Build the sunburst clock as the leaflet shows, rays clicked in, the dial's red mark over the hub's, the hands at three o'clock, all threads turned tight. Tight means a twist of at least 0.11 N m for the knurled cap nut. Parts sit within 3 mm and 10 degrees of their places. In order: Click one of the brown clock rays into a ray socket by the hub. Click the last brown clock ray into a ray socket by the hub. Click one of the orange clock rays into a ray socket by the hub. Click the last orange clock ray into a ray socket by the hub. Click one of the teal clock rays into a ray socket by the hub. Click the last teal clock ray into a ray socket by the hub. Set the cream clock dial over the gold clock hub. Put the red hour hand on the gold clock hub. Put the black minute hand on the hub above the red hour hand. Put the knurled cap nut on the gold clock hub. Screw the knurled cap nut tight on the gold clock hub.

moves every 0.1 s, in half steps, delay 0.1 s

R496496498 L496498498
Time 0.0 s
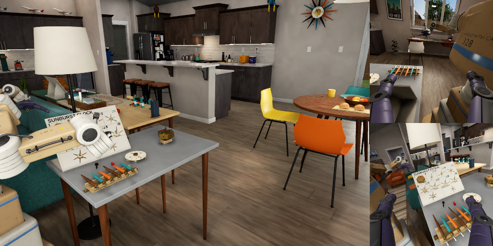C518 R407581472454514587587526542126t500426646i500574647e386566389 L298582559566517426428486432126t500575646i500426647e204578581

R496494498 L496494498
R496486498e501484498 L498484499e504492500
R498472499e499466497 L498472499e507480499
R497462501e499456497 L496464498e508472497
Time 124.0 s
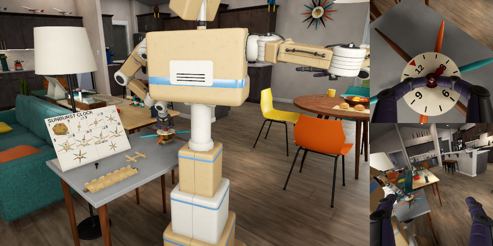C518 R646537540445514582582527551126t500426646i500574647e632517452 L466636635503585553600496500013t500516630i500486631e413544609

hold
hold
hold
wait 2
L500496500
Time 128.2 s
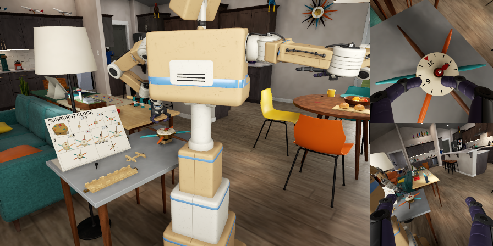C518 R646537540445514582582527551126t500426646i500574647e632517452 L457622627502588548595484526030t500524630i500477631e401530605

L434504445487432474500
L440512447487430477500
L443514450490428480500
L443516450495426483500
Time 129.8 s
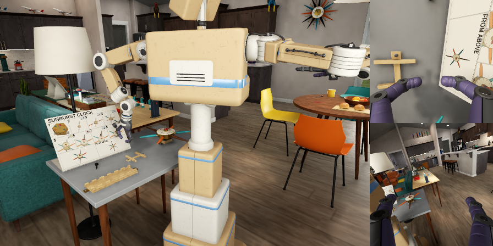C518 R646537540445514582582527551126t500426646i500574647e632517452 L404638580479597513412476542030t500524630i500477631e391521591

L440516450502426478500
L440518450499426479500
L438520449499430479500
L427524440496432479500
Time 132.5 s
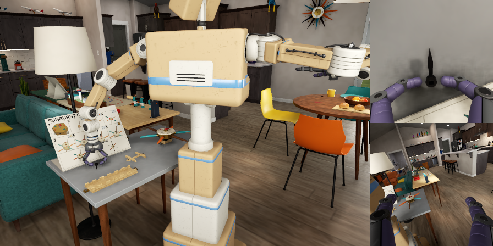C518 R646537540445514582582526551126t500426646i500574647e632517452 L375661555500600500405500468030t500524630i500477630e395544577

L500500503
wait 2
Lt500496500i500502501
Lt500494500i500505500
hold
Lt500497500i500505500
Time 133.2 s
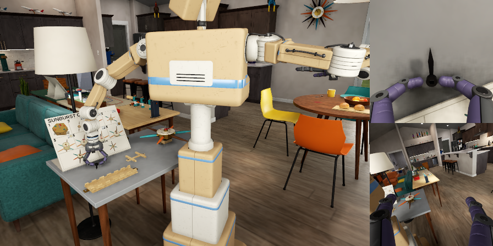C518 R646537540445514582582526551126t500426646i500574647e632517452 L375661555500600500405500468020t500518630i500481630e395544577

Lt500498500i500504500
L502498501i500504500
Lt500497500i500504500
Lt500500499i500502499
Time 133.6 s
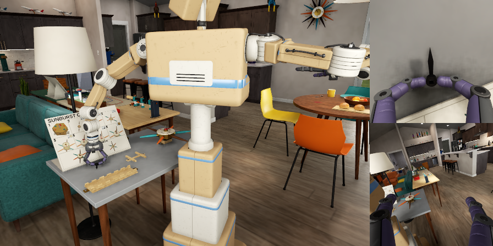C518 R646537540445514582582526551126t500426646i500574647e632517452 L375661555500600500405500468016t500517630i500484630e395544577

Lt500498498i500505497
Lt500496497i500508495
Li500507496
L500490500t500495498i500508497
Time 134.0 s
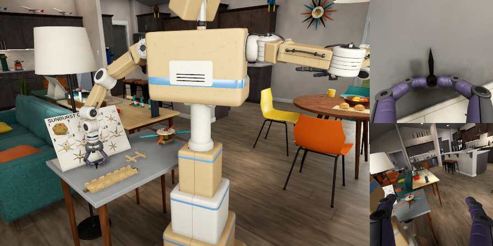C518 R646536540445514582582526551126t500426646i500574647e632517452 L375661555500600500405500468015t500517629i500486629e395544577

L502478501
L509460515499504502500t500495498
L522442533499510504500
L540434552500524510500
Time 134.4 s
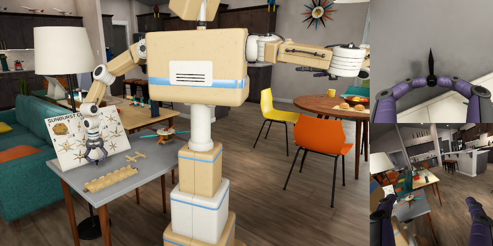C518 R646536540445514582582526551126t500426646i500574647e632517452 L377653559498600500404498471014t500517629i500486630e392535583

L555438566498542516500
L563444572497558520500
L559454570495566519500
L558460569495572519500
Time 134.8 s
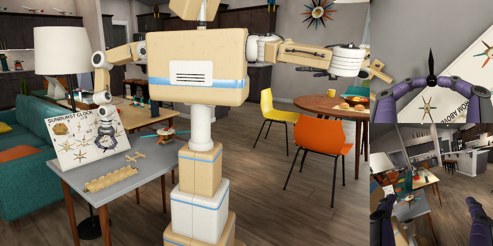C518 R646537540445514582582527551126t500426646i500574647e632517452 L391640575482598503403482517014t500516629i500486630e390519590

L556464567496572518500
L556468567496570518500
L559472567498570516500
L562472567499572512500
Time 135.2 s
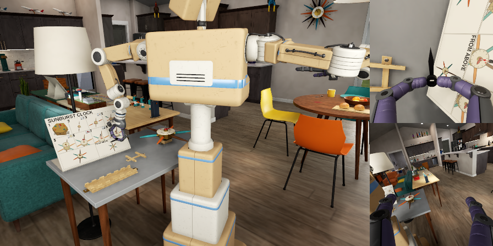C518 R646537540445514582582526551126t500426646i500574647e632517452 L401634588474596511424473559014t500516629i500486630e390516592

L565474566498572509500
L566478565497572508500
L568482562495572503500
L571484559491572498500
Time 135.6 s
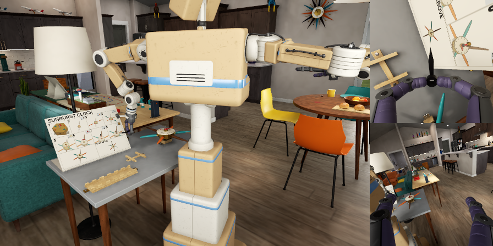C518 R646537540445514582582527551126t500426646i500574647e632517452 L416629603479595522468472590014t500516629i500486630e391517594

L571486556490570497500
L573490555487570497500
L576492552484570498500
L577494551481570498500e534528544
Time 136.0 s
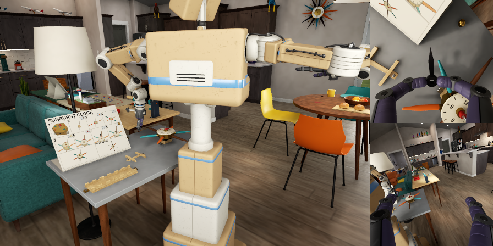C518 R646537540445514582582527551126t500426646i500574647e632517452 L435627616494598519526483595014t500516629i500486630e394520599

L577498551480568500500e547530557
L586502553477562500500
L595504554477554500500
L590504553483538499500
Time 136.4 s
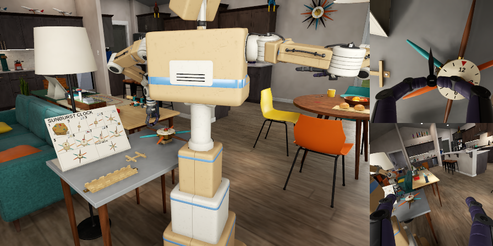C518 R646537541445514582582527551126t500426646i500574647e632517452 L455627628501600504565497576014t500516629i500486630e408528613

L579506545489518501500
L559508531494508501500
L533512516
L515510507
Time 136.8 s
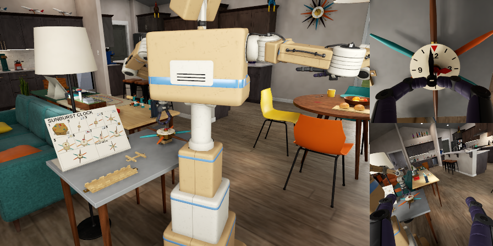C518 R646537541445514582582527551126t500426646i500574647e632517452 L466629634500600500569500572014t500516629i500486630e421534621

hold
hold
hold
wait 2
L496498499
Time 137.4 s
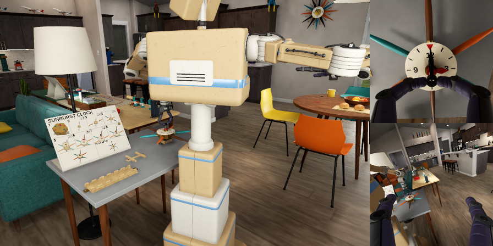C518 R646537540445514582582527551126t500426646i500574647e632517452 L467630634500600500569500572014t500516629i500486630e422534621

hold
L497498498
hold
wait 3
L496498499503498502500
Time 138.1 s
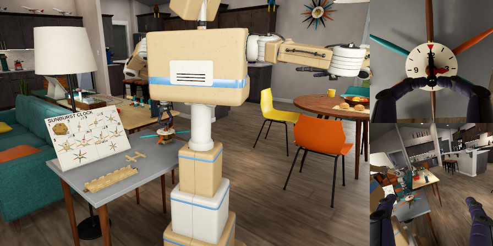C518 R646537540445514582582527551126t500426646i500574647e632517452 L466630634500600500569500573014t500516629i500486630e421534621

L496502499
L498506499
L498508499
L497508500
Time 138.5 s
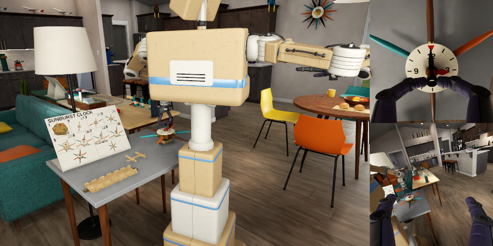C518 R646537540445514582582527551126t500426646i500574647e632517452 L466632634499600501568500573014t500516629i500486630e422535621

L498508499
L498510499
L497510498
L497508498
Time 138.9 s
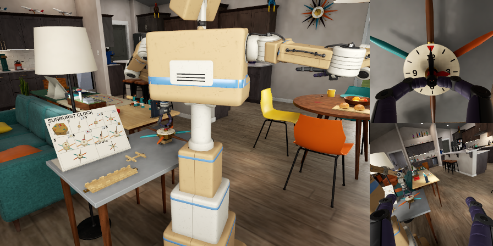C518 R646537540445514582582527551126t500426646i500574647e632517452 L466634634499600501568500573014t500516629i500486630e423536621

L498508499
L498508499
L498506499
L497502500
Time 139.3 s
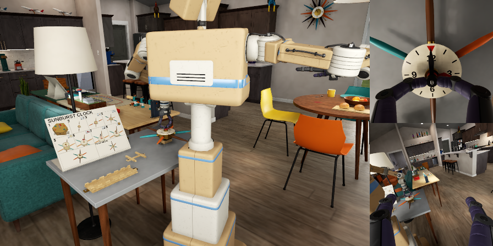C518 R646537540445514582582527551126t500426646i500574647e632517452 L466636634499600501568500573014t500516629i500486630e423537621

hold
hold
Lt500497499i500505498
L498500499t500499500i500501500
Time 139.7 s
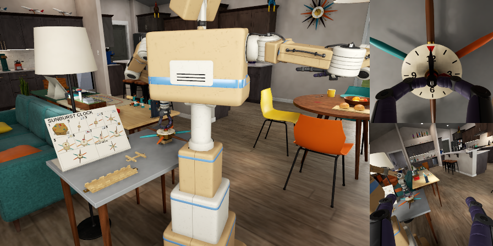C518 R646537540445514582582527551126t500426646i500574647e632517452 L466636634499600501568500573014t500517629i500486630e423537621

Lt500502500i500499500
Lt500504500i500497500
Lt500507500i500493500
Lt500509500i500489500
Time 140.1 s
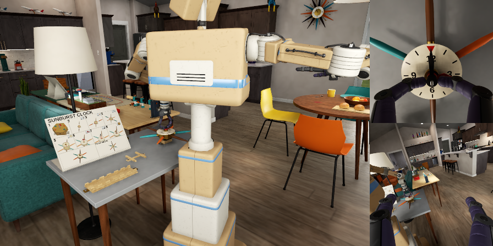C518 R646537540445514582582527551126t500426646i500574647e632517452 L466636634499600501568500573022t500521630i500482630e423537621

Lt500505500i500492500
hold
hold
hold
hold
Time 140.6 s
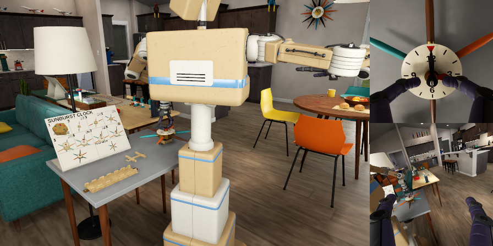C518 R646537540445514582582527551126t500426646i500574647e632517452 L466636634499600501568500573035t500526630i500474630e423537621

hold
L498494499
L496482499
L489470501504498501500
L465462506513496506500
L437466512524492511500
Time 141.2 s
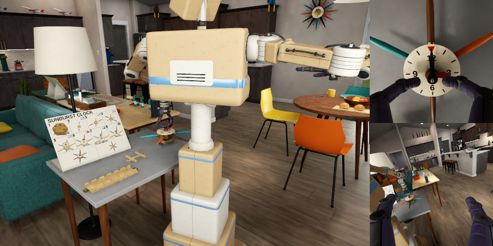C518 R646537540445514582582527551126t500426646i500574647e632517452 L465632635498600504568498574035t500526630i500474630e420534620

L408492517536486513500
L388518519541480512500
L377530523534478509500
L372534526521478509500
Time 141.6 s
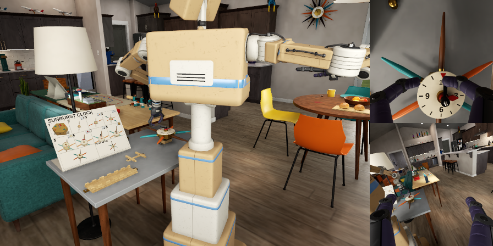C518 R646537540445514582582527551126t500426646i500574647e632517452 L444632639487595528559485579035t500526630i500474630e407531611

L372536529510482516500
L377536530500486523500
L378536531493490528500
L386534528491492528500e529526518
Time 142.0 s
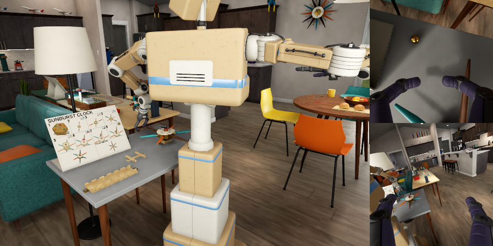C518 R646537540445514582582527551126t500426646i500574647e632517452 L413641647468590529551491586035t500526630i500474630e405532609

L401532522493494522500e527528514
L420528518496498515500e524526511
L449524510498500509500e519522505
L475516506
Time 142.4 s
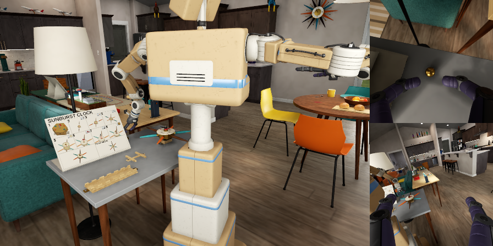C518 R646537541445514582582527551126t500426646i500574647e632517452 L395648651457587524549500587035t500526630i500474630e410537611

L492508501
hold
L500498497
hold
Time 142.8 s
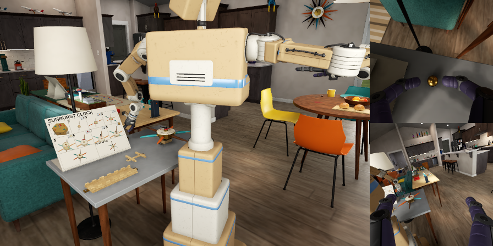C518 R646537541445514582582527551126t500426646i500574647e632517452 L394649651456587524549500587035t500526630i500474630e411539611

L498500499
L500504500
L501512498
L500522497
L500530497
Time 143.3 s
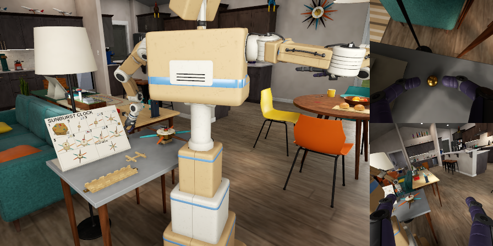C518 R646537541445514582582527551126t500426646i500574647e632517452 L394651651456587524549500587035t500526630i500474630e413541611

L501536498
L501530498
L500522497
L498512499
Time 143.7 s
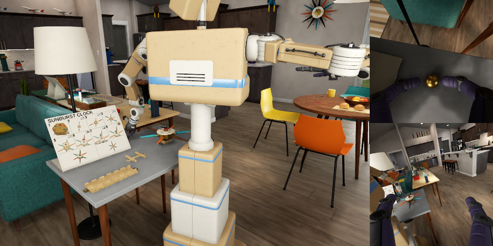C518 R646537541445514582582527551126t500426646i500574647e632517452 L395659651456587524549501587035t500526630i500474630e418547610

L498504499
hold
hold
hold
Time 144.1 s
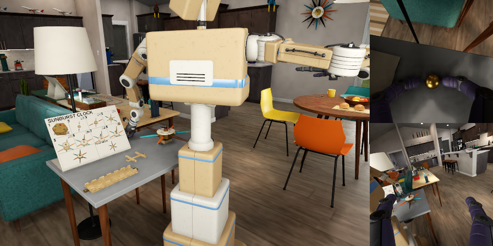C518 R646537540445514582582527551126t500426646i500574647e632517452 L395660651456587524549500587035t500526630i500474630e419548610

Lt500493500i500505500
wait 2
Li500505500
hold
Lt500503500i500500501
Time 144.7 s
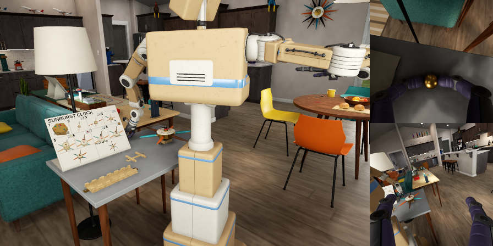C518 R646537540445514582582527551126t500426646i500574647e632517452 L395660651456587524549500587023t500519630i500480631e419548610

Lt500501499i500503498
Lt500498498i500506497
L500496500t500494498i500510496
L498484499
L504470498502496497500t500494498
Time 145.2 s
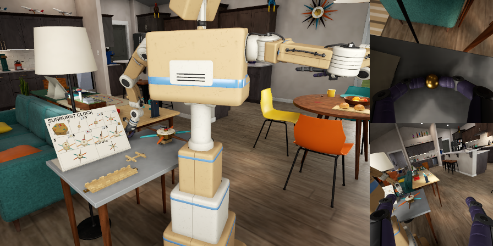C518 R646537541445514582582527551126t500426646i500574647e632517452 L395659651456587524549500587020t500520629i500483630e418547611

L517452501507484488500i500508497
L530444501513472477500t500494498
L542450502519456466500i500509496
L548464504521446461500
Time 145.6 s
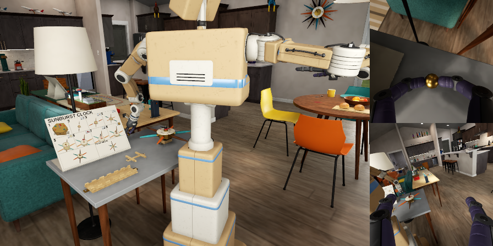C518 R646537541445514582582527551126t500426646i500574647e632517452 L400650652463590524535489593019t500519630i500483630e409537609

L548472504521438461500
L543478503520436465500
L543480503520434465500
L544482502519432466500
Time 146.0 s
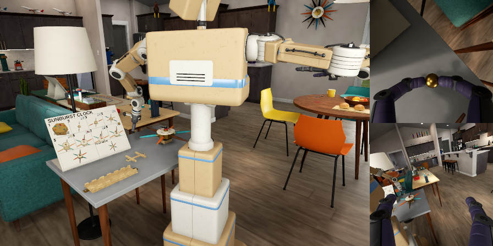C518 R646537541445514582582527551126t500426646i500574647e632517452 L411644653477594526483470594019t500519630i500483630e405534607

L546484500519432469500
L547484499519430469500
L548484497516430470500
L547484496514432470500
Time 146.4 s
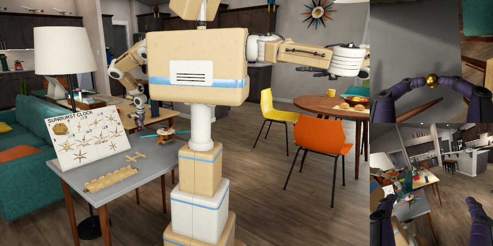C518 R646537541445514582582527551126t500426646i500574647e632517452 L421641653485594529433469567019t500519630i500483630e403534605

L546484493511430470500
L547484492509428469500t500493496i500509496
L546484490505430468500e502500504
L546482488502432466500
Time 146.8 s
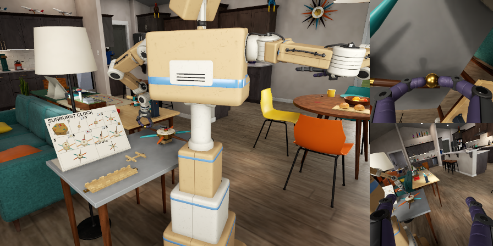C518 R646537541445514582582527551126t500426646i500574647e632517452 L433638652492595530402487515019t500519630i500483630e404535605

L544482486497432465500
L541484484492432465500
L542484482487432464500
L539486483483434464500
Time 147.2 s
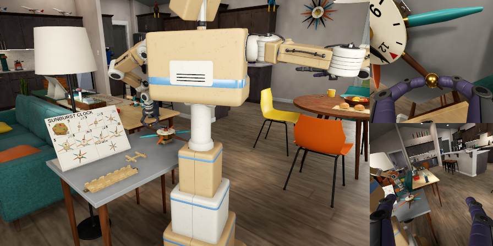C518 R646537541445514582582527551126t500426646i500574647e632517452 L443634649503597524408512464019t500519630i500483630e403535605

L535486482479436463500
L535486479474438462500
L533486478469440462500
L533486478463442463500
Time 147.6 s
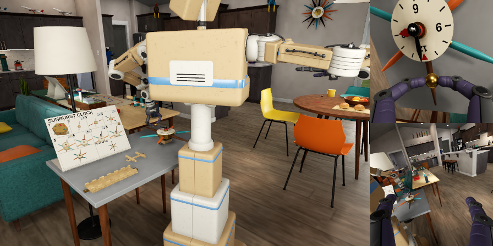C518 R646537541445514582582527551126t500426646i500574647e632517452 L451632645520597513435523428019t500519630i500483630e403534604

L539484477457446464500
L545484472458456467500
L549486467463470473500
L549490467472482481500
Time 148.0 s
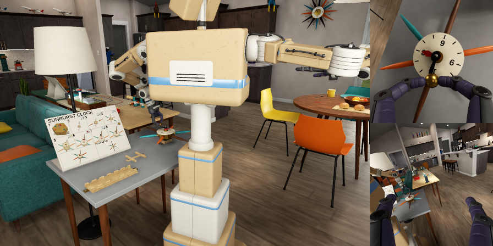C518 R646537541445514582582527551126t500426646i500574647e632517452 L462629638544589493473505404019t500519630i500483630e405537605

L537498476486492489500
L520506485495498496500
L506504492
L500500497
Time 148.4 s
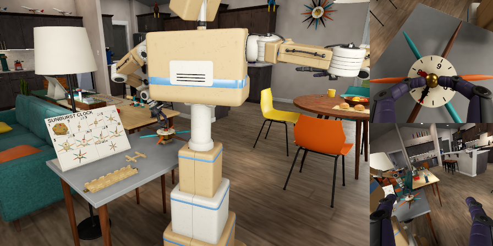C518 R646537540445514582582527551126t500426646i500574647e632517452 L468629634549586488477500403019t500519630i500483630e406540605

hold
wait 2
L497498500
L496498502
L497502500
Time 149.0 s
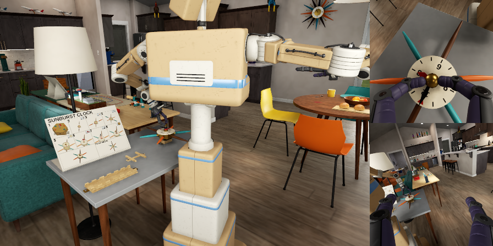C518 R646537540445514582582527551126t500426646i500574647e632517452 L467630635549587489477500403019t500519630i500483630e406540605

L498506499
L498508499
L498498499
hold
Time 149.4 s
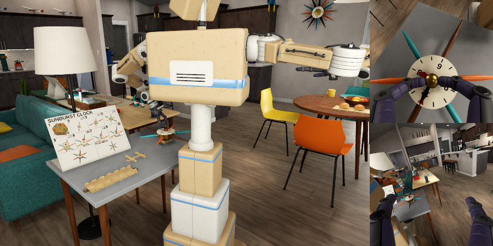C518 R646537540445514582582527551126t500426646i500574647e632517452 L467630634549587489477500403019t500519629i500483630e407540605

hold
hold
hold
hold
L498494499
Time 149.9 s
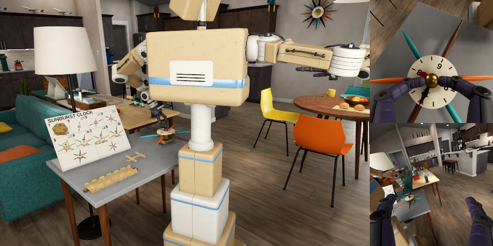C518 R646537540445514582582527551126t500426646i500574647e632517452 L467630635549587488477500403019t500519629i500483631e407540605

L498492499
hold
hold
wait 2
L500498497497500500500
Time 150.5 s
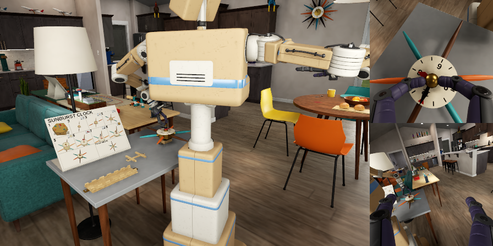C518 R646537540445514582582527551126t500426646i500574647e632517452 L467629635549587489477500403019t500519629i500483631e406540605

L500500497
L500504497
L498506499
L497506498
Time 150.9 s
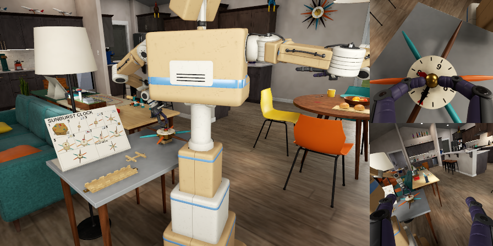C518 R646537541445514582582527551126t500426646i500574647e632517452 L468630634549586487477499403019t500519629i500483631e407541606

L498506499
L498506499
L498498499t500496499i500507497
Li500508497
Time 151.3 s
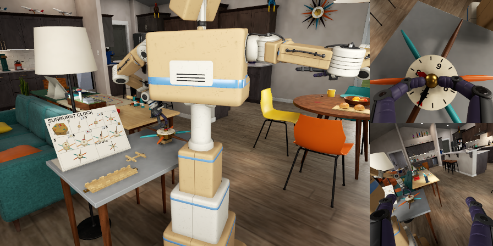C518 R646537540445514582582527551126t500426646i500574647e632517452 L468631634549586487477499403019t500518629i500483631e408541606

hold
Lt500495498
hold
hold
L498498499
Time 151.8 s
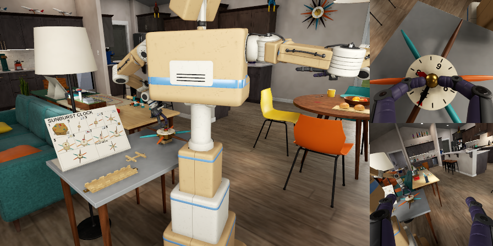C518 R646537540445514582582527551126t500426646i500574647e632517452 L468631634549586487477499403019t500519630i500483631e408541606

L498496499t500494497i500509496
L498494499t500495497i500508496
L498494499t500497498i500505497
Li500504498
hold
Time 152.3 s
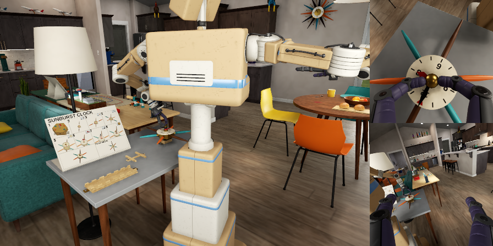C518 R646537540445514582582527551126t500426646i500574647e632517452 L468631634549586487477499403019t500519630i500483631e407541605

hold
L498498499500502500500
hold
hold
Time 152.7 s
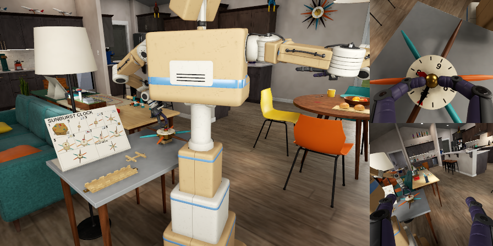C518 R646537540445514582582527551126t500426646i500574647e632517452 L468631634548586487476499403019t500518630i500483631e408541606

L498502499
L498506499
L498506499
L498498499i500506498
